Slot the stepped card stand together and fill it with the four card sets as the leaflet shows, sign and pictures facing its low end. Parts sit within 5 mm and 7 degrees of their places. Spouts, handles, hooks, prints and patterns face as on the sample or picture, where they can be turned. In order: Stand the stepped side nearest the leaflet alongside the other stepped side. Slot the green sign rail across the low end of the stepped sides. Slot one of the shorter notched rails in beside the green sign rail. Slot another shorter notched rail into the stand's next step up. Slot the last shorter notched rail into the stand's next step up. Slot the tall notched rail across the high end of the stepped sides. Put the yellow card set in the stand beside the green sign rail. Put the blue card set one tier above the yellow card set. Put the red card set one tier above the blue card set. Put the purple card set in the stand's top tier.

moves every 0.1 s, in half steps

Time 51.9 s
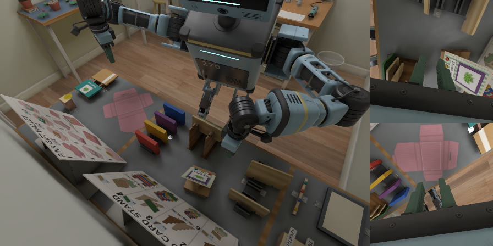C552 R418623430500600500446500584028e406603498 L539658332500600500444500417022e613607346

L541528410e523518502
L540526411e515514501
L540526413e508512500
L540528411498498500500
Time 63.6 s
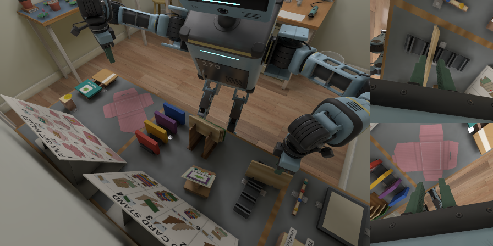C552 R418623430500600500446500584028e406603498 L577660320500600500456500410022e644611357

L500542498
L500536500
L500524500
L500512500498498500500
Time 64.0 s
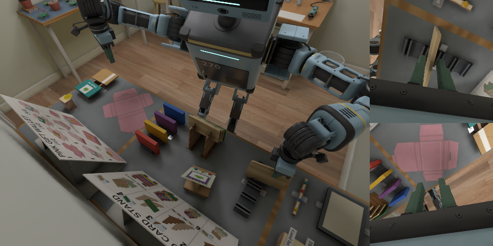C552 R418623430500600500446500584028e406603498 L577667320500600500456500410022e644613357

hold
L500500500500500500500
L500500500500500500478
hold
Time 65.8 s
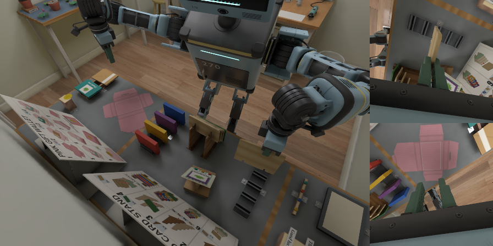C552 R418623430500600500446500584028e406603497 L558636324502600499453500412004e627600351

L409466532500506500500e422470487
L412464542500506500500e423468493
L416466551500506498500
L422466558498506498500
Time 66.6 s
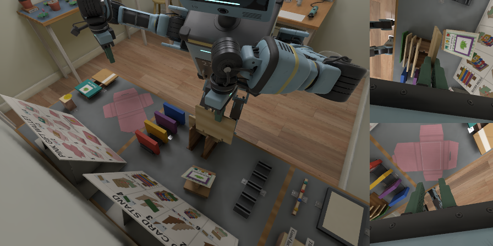C552 R418623430500600500446500584028e406603498 L523622348503600498445500417004e595586351

L447510563500504500500
L462528546500504500500
L480534524
L493530507
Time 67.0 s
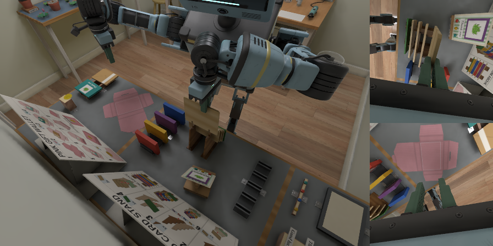C552 R418623430500600500446500584028e406603498 L514626358503600497442500418004e587587352

L498518500
hold
hold
L502506500
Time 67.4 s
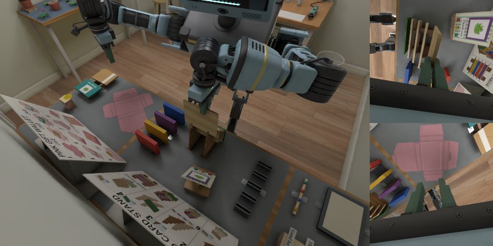C552 R418623430500600500446500584028e406603498 L513628359503600498442500418004e587588351

L502512498
L502514498
L502512498
L500512500
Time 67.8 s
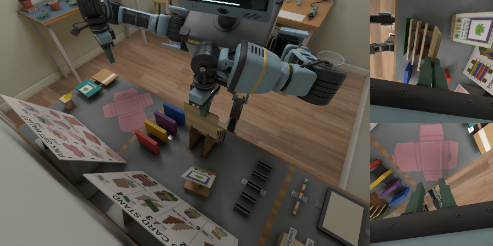C552 R418623430500600500446500584028e406603498 L514631358503600498442500418004e587590351

L500512500
L500512500
L500512500e500500500
L500514500e500500500
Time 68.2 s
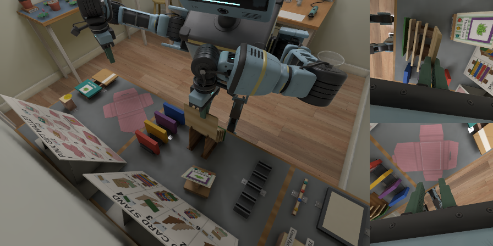C552 R418623430500600500446500584028e406603498 L514634358502600498442500418004e588590350

L500514500e500500500
L500516500e500506498
L500516500
L502516500
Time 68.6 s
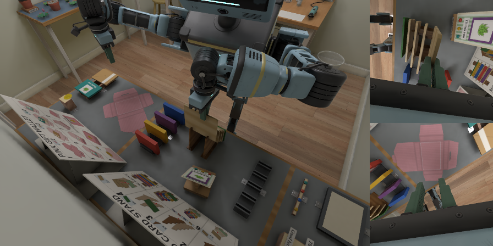C552 R418623430500600500446500584028e406603497 L514636358503600497442499418004e588591350

L500514500
L500510500
hold
hold
hold
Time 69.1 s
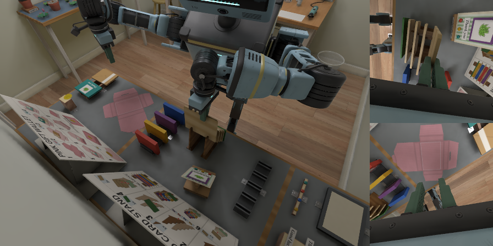C552 R418623430500600500446500584028e406603497 L514637358503600497442499418004e588592350

hold
L500508500
L500512498
L502514498502500500500
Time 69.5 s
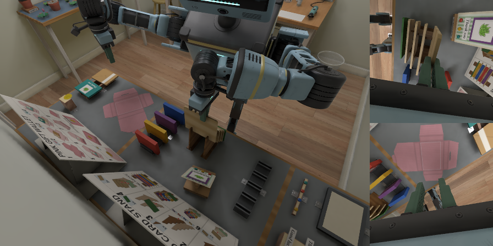C552 R418623430500600500446500584028e406603497 L514638358503600497442499418004e588592350

L502514498502500502500
L502514498
L502516498502500500500
L502516498502500500500
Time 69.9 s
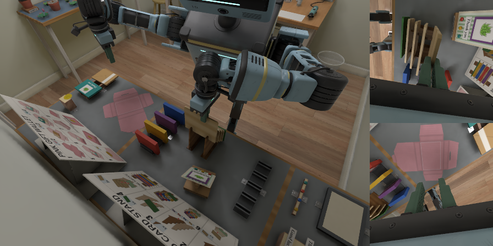C552 R418623430500600500446500584028e406603497 L514638358500600500442500418004e590594349

L504518497500500500500
L504518497500500502500
L504520497502500502500
hold
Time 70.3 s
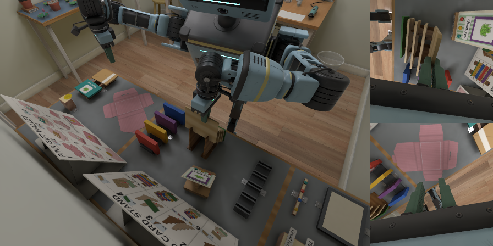C552 R418623430500600500446500584028e406603498 L515638358499600500442499418004e591594349

hold
hold
L500512500
L500504502500500500518
L500502502
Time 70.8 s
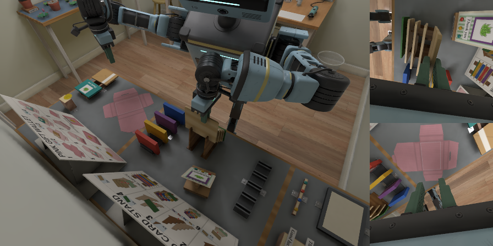C552 R418623430500600500446500584028e406603497 L515638358499600499442499418016e591594349

hold
L500498500
R502500500500498500504 L500496500
R507506493500492500500 L500484500
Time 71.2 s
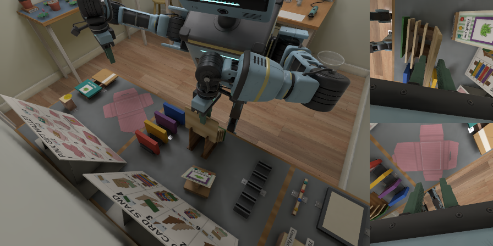C552 R418623430500600500445500584032e406603497 L515638358499600500442499418022e591594349

R513514483500484500500 L502468500
R525526471500468500500 L510446498e506470509
R537536458500454500500 L526434495e518464511
R543544449500446500500 L557442489e548476505
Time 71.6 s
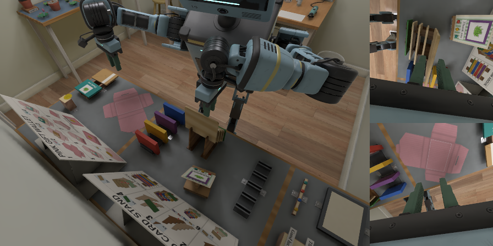C552 R424630422500600500424500565032e406602493 L519626357499600500442499418022e593588350

R548548444500442500500 L584460481e573492500
R552548441500438500500 L602478478e594504500
R552548441500436500500 L608494479e600514503
R548548442500438500500 L608500479e600518509
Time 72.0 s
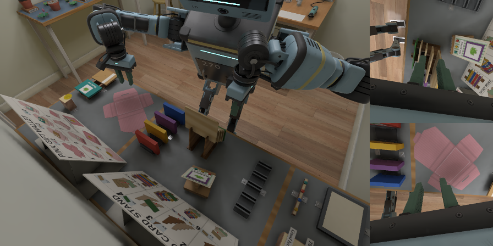C552 R436640409500600501403499523032e406601480 L541622353499600499442499418022e613589351

R548550442500440498500 L606502477e599522515
R548550442500440498500 L606502477e594526520
R550548443498438500500 L608502477502500498500e591528525
R550548441498438500500 L608504479e590530531
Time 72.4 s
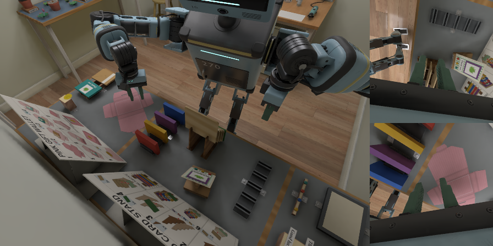C552 R446651397500600500403500476032e407602465 L565622348499600500442500418022e634594355

R550548441500438500500 L608504479e587530538
R550550443500438500500 L608502477e579530541
R548548444500438498500 L606500477e574530545
R544544446500444498500 L598502479e564522546
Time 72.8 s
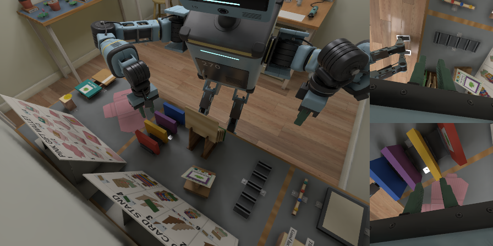C552 R457662384500600501424501435032e412605449 L589622343499600500442500418022e652601365

R540540453498450500500 L590502480e559508552
R528528466498464500500 L567502487e540504539
R517518480500478500500 L541500492e523502524
R506508491500490500500 L518500497e511498512
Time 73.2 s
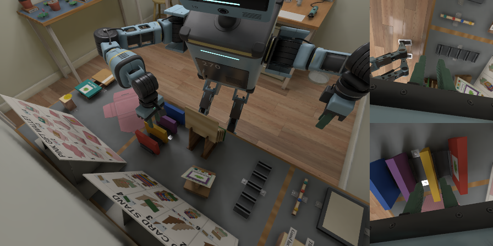C552 R463668378500600501442500418032e417608439 L602623341500600500442500418022e662603373

hold
L500500500
hold
R500502500
R500508500
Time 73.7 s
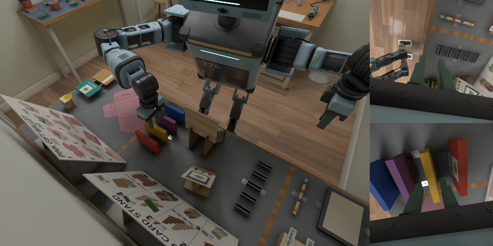C552 R463668377500600500443500418032e417608439 L602623341500600500442500418022e662603374

R500518500500500498500
R500532500
R500540500
R502534500
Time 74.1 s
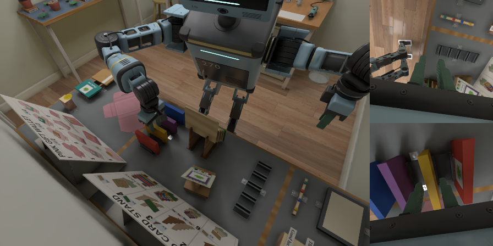C552 R463675377501600500443501418032e417612439 L602623341500600500442500418022e662603374

R500524500
R500512500
hold
hold
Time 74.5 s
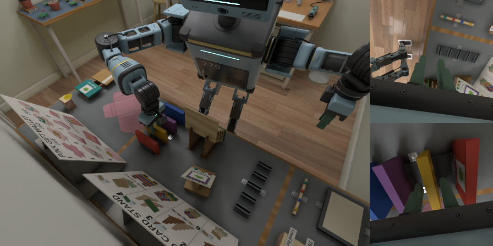C552 R463678377501600500443501418032e417613438 L602623341500600500442500418022e662603374

R500500500500498500482
hold
hold
hold
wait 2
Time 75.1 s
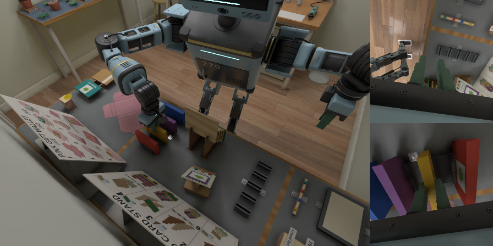C552 R463678377500600500443501418016e417613438 L602623341500600500442500418022e662603374

R500484500
R500466500
R503440504
R508418509
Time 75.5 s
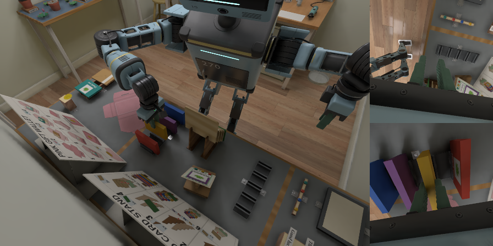C552 R463668378501600500443500418016e417610439 L602623341500600500442500418022e662603374

R523408522e504450507 Le500500500
R538412539
R554430555
R566454565500502500500
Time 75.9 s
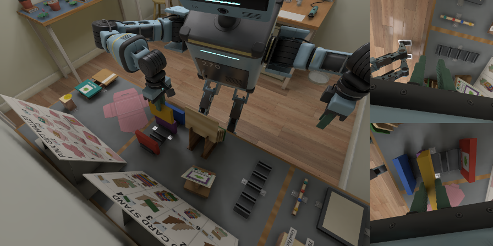C552 R473651387501600500443500418016e417600441 L602623341500600500442500418022e662603374

R579468560
R590472545e533462469
R597472518
R602470492
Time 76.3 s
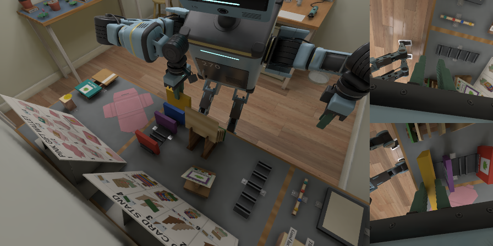C552 R493644395500600500443500418016e424593435 L602623341500600500442500418022e662603374

R600472468
R595474453
R591480445
R586490442e587488444
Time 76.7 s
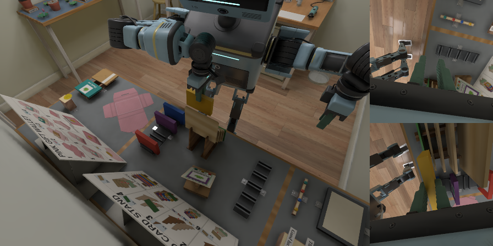C552 R514639384500600500442501418016e442588419 L602623341500600500442500418022e662603374

R574512449e575498455
R557532458
R532538475
R511534492
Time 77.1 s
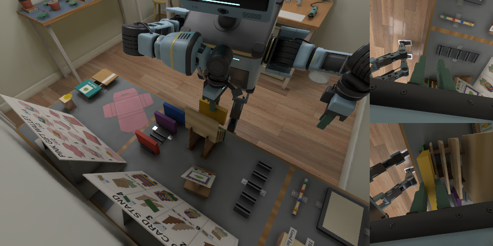C552 R525645377500600500442500418016e455590411 L602623340500600500442500418022e662603374

R500520498
hold
hold
R500500500
R500502500
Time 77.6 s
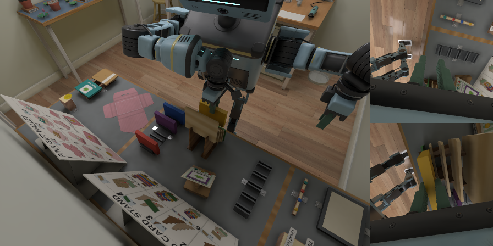C552 R524647377501600500443500418016e455591411 L602623341500600500442500418022e662603374

R500512502
R499522504
R498526502
R498528498
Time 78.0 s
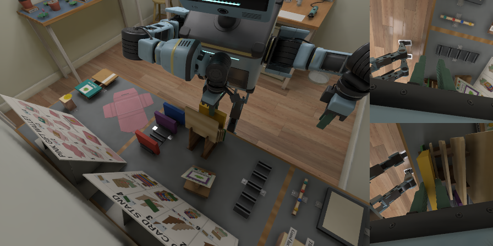C552 R524652377500600500443500418016e454593410 L602623341500600500442500418022e662603374

R500528498
R500528498
R500526500
R500524500
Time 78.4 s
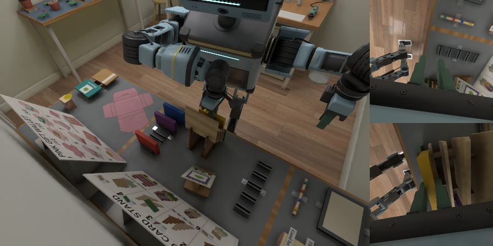C552 R524658377500600500443500418016e454596409 L602623341500600500442500418022e662603374

R500524500
R500522500
R500518500
R500512500
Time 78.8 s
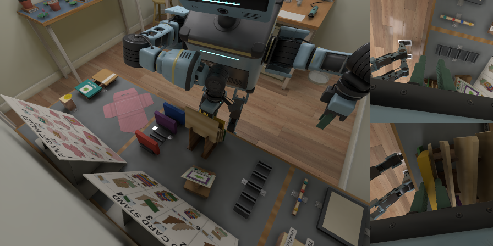C552 R524663377500600500443500418016e454599409 L602623341500600500442500418022e662603374

R500506500
R500502500
hold
hold
R500500500500500502516
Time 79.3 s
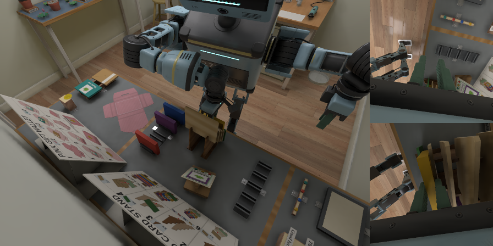C552 R524663377500600500443500418017e454600409 L602623341500600500442500418022e662603374

hold
hold
hold
R500498500
R500486500
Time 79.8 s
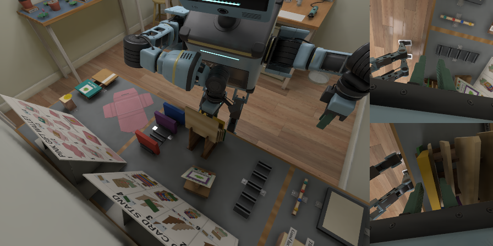C552 R524663377500600500443500418032e454599409 L602623341500600500442500418022e662603374

R498472500
R493456505
R486444511e487466517
R464452523e463468530
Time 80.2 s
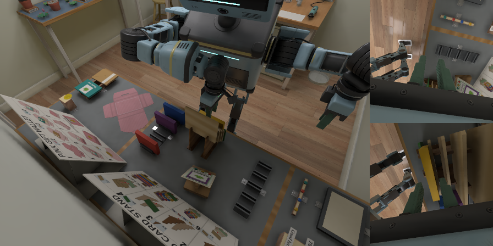C552 R522652379500600500443500418032e453594411 L602623341500600500442500418022e662603374

R440470538
R422492550
R417506553
R417516553
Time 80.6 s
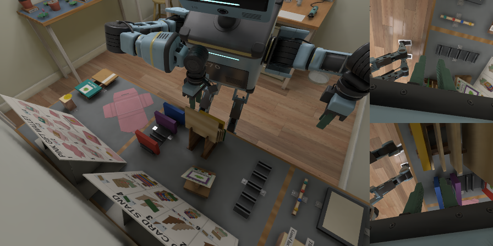C552 R505651390500600500443500418032e437593421 L602623341500600500442500418022e662603374

R419522553e425512566
R419530553
R424538550
R439548541
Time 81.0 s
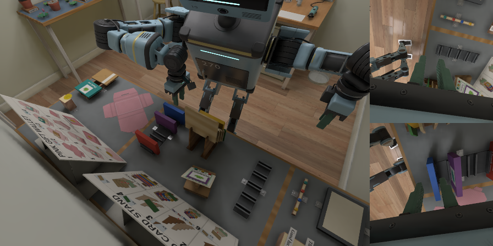C552 R487659401500600500443500418032e421598436 L602623341500600500442500418022e662603374

R455554529
R474548515500502500500
R491534504
R498516500
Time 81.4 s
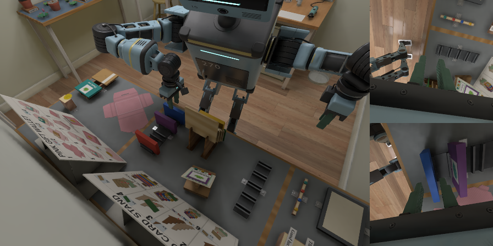C552 R483668404500600500442500419032e416604442 L602623341500600500442500418022e662603374

hold
hold
R500508500
R500518500e502500498
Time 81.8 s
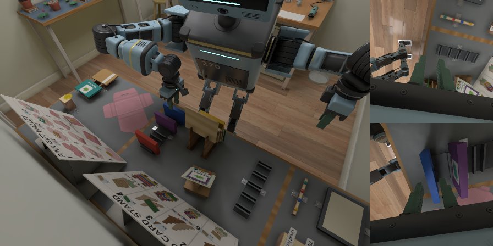C552 R483669404500600500442500419032e416605442 L602623341500600500442500418022e662603374

R500532502
R500540500
R502536500
R500524500
